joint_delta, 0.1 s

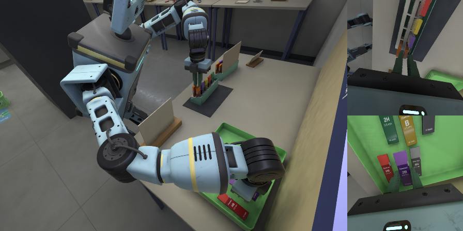R joints 120 59 -86 65 -88 90 -138, 587 -504 56, 4 7 -100, 58 81 9, 28. L joints 142 9 -102 96 113 -76 -34, 441 -41 120, -1 -7 -100, 89 -45 2, 13. Torso joints 367. Base. Camera 459 -692 582, -18 67 -72, 98 11 -13

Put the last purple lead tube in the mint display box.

R510534527556574453598493 L478521513451526560533500 B500500500
